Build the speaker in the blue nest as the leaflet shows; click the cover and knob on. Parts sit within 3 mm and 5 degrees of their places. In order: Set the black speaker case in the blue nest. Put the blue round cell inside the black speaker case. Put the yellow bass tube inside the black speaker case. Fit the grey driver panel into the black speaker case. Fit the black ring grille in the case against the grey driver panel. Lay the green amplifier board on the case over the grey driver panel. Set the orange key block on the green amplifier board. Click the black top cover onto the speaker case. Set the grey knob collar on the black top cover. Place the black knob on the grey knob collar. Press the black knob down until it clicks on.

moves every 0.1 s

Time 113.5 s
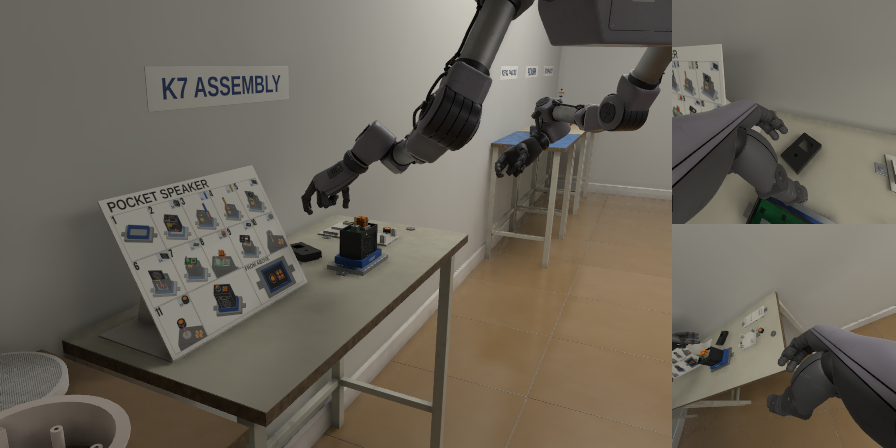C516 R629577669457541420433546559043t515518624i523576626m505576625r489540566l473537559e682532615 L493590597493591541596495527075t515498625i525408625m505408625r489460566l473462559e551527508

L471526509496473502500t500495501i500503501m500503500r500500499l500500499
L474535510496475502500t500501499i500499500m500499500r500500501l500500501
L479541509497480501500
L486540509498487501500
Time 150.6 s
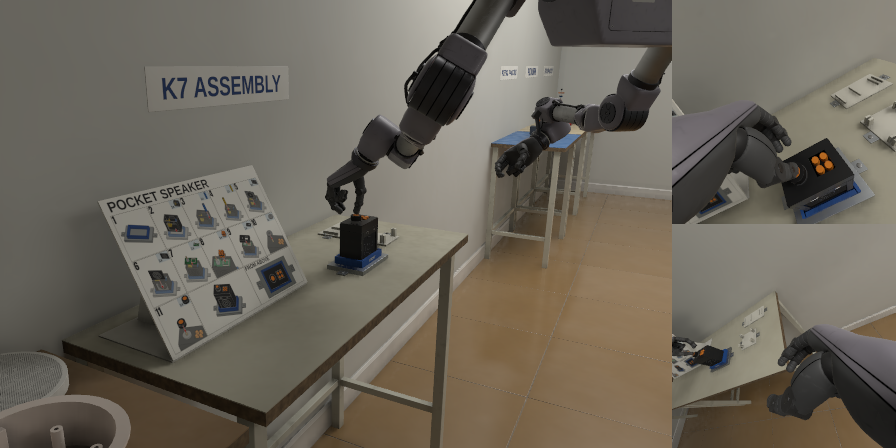C516 R630577669457541420433546559043t515518624i523576626m505576625r489540566l473537559e682532615 L508588589509598515588499453024t516472625i522432625m505433625r489460566l473462559e544514495

Lt500502500
hold
Lt499502499
L501496500t499503499i500498500m500497500
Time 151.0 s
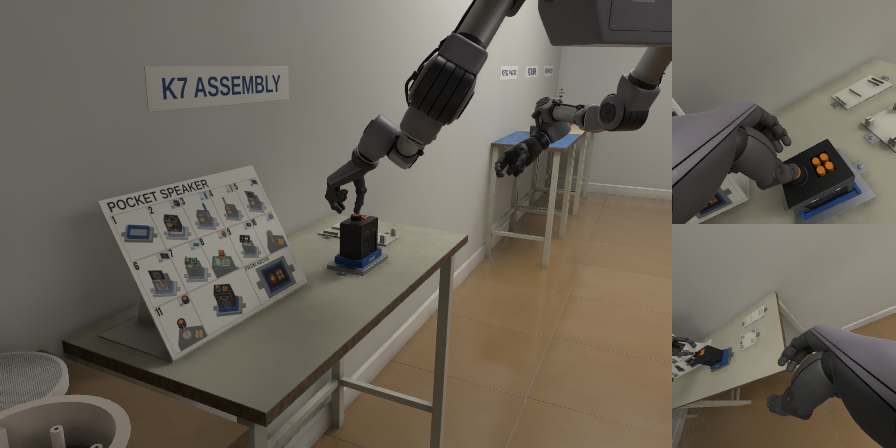C516 R629577669457541420433546559043t515518624i523576626m505576625r489540566l473537559e682532615 L508588589509598515588499453027t515474624i522432625m505433625r489460566l473462559e544514495

L501487499t500506500i500495500m500494500
L504479497t500509500i501492500m500491500
L508474493t500511500i501490500m500490500
L516477486t500512500i501489500m500489500
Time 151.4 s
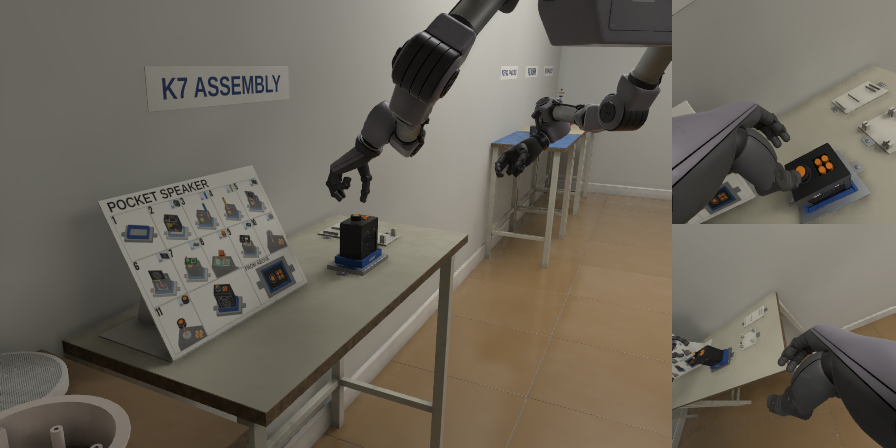C516 R629577669457541420433546559043t515518624i523576626m505576625r489540566l473537559e682532615 L511579587508598515588500453047t515484624i523422625m505422625r489460566l473462559e537505492

L525483479
L530490475
L530494475
L526495479
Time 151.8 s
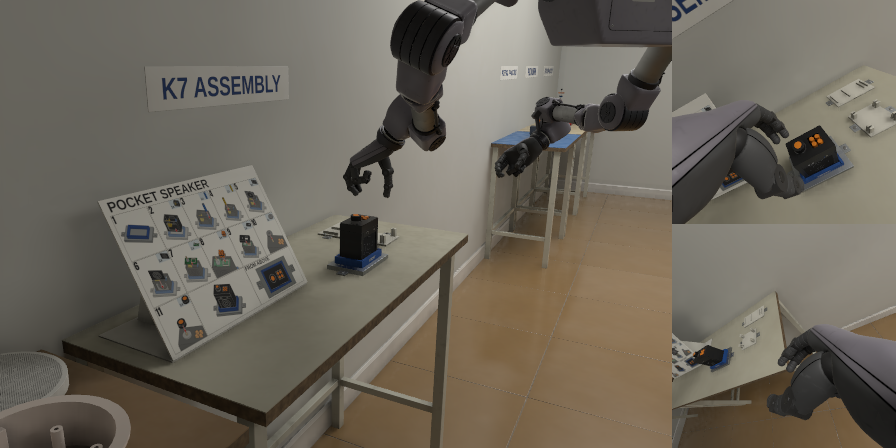C516 R630577669457541420433546559043t515518624i523576626m505576625r489540566l473537559e682532616 L523575577508598515588500453059t515491624i524416625m505416625r489460566l473462559e536493485

L520495483
L513496489
hold
hold
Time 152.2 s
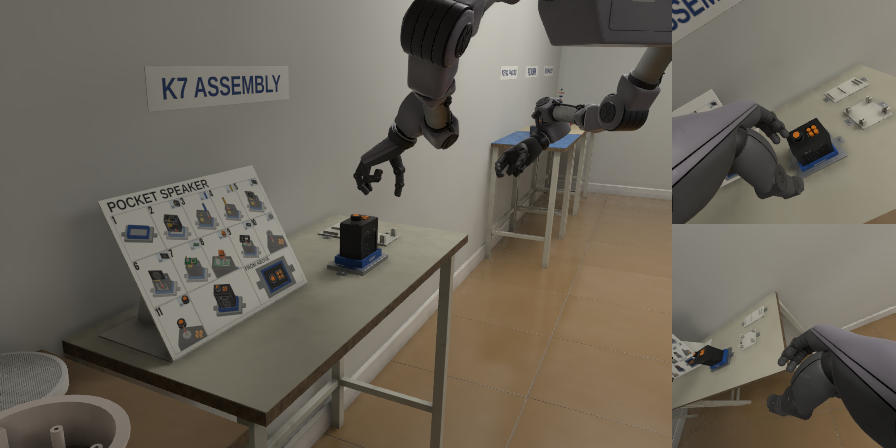C516 R629577669457541420433546559043t515518624i523576626m505576625r489540566l473537559e682532615 L527573573508598515588500453060t515491624i524416625m505416625r489460566l473462559e539490480

L500500500
hold
hold
hold
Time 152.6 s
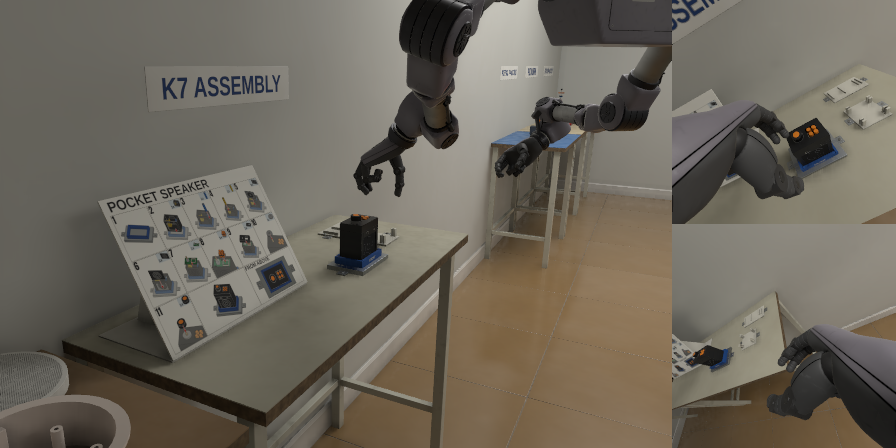C516 R629577669457541420433546559043t515518624i523576626m505576625r489540566l473537559e682532615 L527573573509598515588500453060t515491624i524416625m505416625r489460566l473462559e538490481

hold
hold
hold
hold
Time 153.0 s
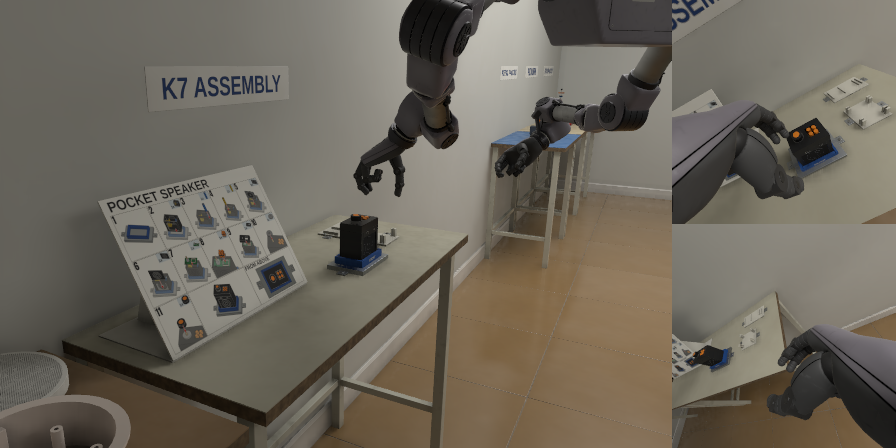C516 R629577669457541420433546559043t515518624i523576626m505576625r489540566l473537559e682532615 L527573573509598515588500453060t515491624i524416625m505416625r489460566l473462559e538490481

hold
